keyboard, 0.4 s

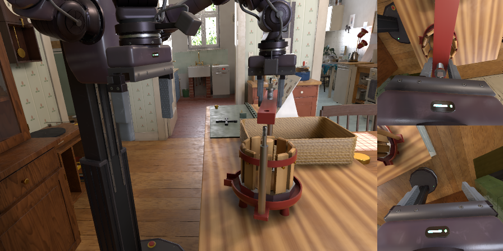R -73 111 378, 0 100 0, -41 0 -91, 110. L 208 146 608, 0 100 0, 93 0 -36, 36. Base. Camera 447, -2 31 95, 100 6 0

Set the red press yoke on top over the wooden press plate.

L> a1 f10 x36
